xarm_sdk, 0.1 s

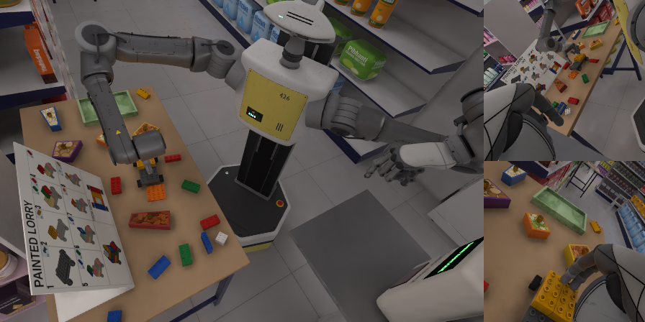R 445 -295 82, 0 0 -100, -61 -79 0, 81, tips 11 2 134, 25 99 136, 7 99 135, -10 44 71. L 271 398 378, 0 1 -100, -42 91 1, 55, tips 11 -2 134, 16 -100 136, 7 -47 80, -11 -44 71. Base. Camera 839 191 867, -60 -20 -77, -49 85 16
right.set_servo_cartesian([444.6, -295.2, 81.8, 180.0, -0.2, -37.6])
right.set_gripper_position(666)
right.move_thumb(10.7, 2.0, 133.6)
right.move_index(25.3, 99.4, 135.6)
right.move_middle(6.9, 99.4, 135.4)
right.move_ring(-10.5, 43.6, 71.3)
left.set_servo_cartesian([270.7, 398.0, 378.5, 179.7, 0.0, -155.1])
left.set_gripper_position(451)
left.move_thumb(10.6, -2.0, 133.8)
left.move_index(16.2, -99.7, 135.5)
left.move_middle(6.6, -46.7, 80.2)
left.move_ring(-11.1, -43.8, 71.3)
base.move(0.0, 0.0, 0.0)

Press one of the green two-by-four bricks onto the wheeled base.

right.set_servo_cartesian([445.7, -293.9, 86.4, 180.0, -0.2, -36.8])
right.set_gripper_position(667)
right.move_thumb(11.0, 1.6, 133.6)
right.move_index(25.2, 99.6, 135.6)
right.move_middle(6.8, 99.1, 135.7)
right.move_ring(-10.5, 43.5, 71.1)
left.set_servo_cartesian([270.5, 397.9, 378.2, 179.7, 0.0, -155.1])
left.set_gripper_position(450)
left.move_thumb(10.2, -2.7, 133.8)
left.move_middle(6.6, -46.7, 80.3)
left.move_ring(-11.1, -44.1, 70.5)
base.move(0.1, -0.1, 0.0)
